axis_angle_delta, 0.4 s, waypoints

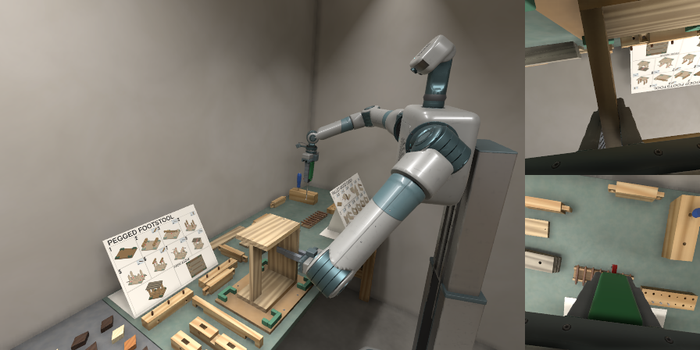R 522 -634 246, 5 0 -100, -35 -94 -2, 42. L 534 26 150, 94 -35 1, 35 94 0, 18. Base. Camera 305 1106 823, 27 -91 -31, -96 -28 1

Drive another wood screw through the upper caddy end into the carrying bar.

right position: 9.4 14.1 4.8; rotation: 0.26 -0.90 -0.35 1.5; gripper: 3.2
left position: 0.0 0.0 0.0; rotation: 0.13 0.82 -0.55 0.4; gripper: 0.0
base: 0.0 0.0 0.0
